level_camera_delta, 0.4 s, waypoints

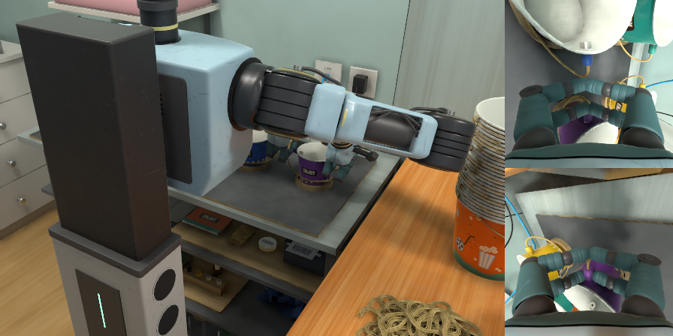R 242 637 1120, 16 86 48, -50 50 -71, 0, tips 19 -6 108, 19 7 108, -19 12 109, -19 -12 109. L 101 629 1207, 19 84 51, 48 -53 70, 0, tips 19 2 109, 19 -7 111, -19 -5 109, -19 6 109. Base. Camera 707, 0 50 87, 100 -1 0

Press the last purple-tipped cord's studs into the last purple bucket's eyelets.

R491500505500500500500t500507495i500490492m500488492r500512491 L510500492500500500500t500491492i500517484m500513489r500487489 B500500500
